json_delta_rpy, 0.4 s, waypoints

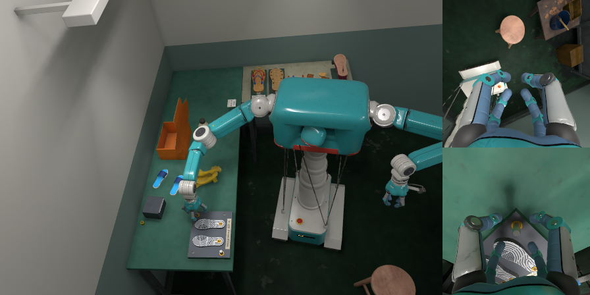R 493 -539 52, 3 -1 -100, -19 98 -1, 65, tips 0 -39 123, 37 0 123, 0 40 123, -38 0 124. L 359 346 189, 18 4 -98, 83 53 18, 28, tips 0 21 123, 21 0 123, 0 -20 123, -20 0 123. Base. Camera 1241 20 1598, -58 -27 -77, -25 96 -14

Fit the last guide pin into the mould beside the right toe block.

{"right": {"position": {"x": -9.2, "y": 15.5, "z": 65.2}, "rotation": {"roll": -5.9, "pitch": -11.3, "yaw": 0.6}, "grip": 0.68, "thumb": {"thumb_x": 0.0, "thumb_y": -10.2, "thumb_z": -0.5}, "index": {"index_x": 11.9, "index_y": 0.0, "index_z": -0.4}, "middle": {"middle_x": 0.0, "middle_y": 10.0, "middle_z": -0.7}, "ring": {"ring_x": -10.9, "ring_y": 0.0, "ring_z": -0.7}}, "left": {"position": {"x": -0.3, "y": 0.0, "z": -0.2}, "thumb": {"thumb_x": 0.0, "thumb_y": 0.1, "thumb_z": 0.0}, "index": {"index_x": 0.3, "index_y": 0.0, "index_z": -0.8}, "middle": {"middle_x": 0.0, "middle_y": -0.3, "middle_z": 0.1}, "ring": {"ring_x": -0.3, "ring_y": 0.0, "ring_z": 0.1}}, "base": {"forward": -0.1, "left": 0.0, "turn_left": 0.0}}
